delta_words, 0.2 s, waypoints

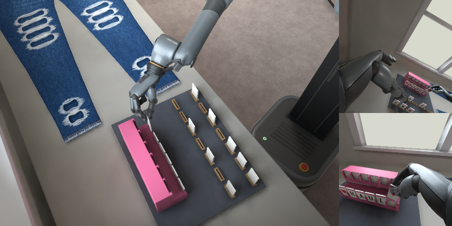R -101 798 462, 12 80 -59, -92 -14 -37, 0, tips 17 40 124, 24 57 124, 6 54 125, -14 43 56. L 392 548 209, -78 47 42, 48 0 88, 96, tips 17 13 122, 29 -106 124, 6 -107 125, -18 -107 121. Camera 946, -3 86 51, 100 4 0

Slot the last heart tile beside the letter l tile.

R right 1 down 1 ccw 1 tipleft 1t502515494i499492497m500492496r500500500 L right 0
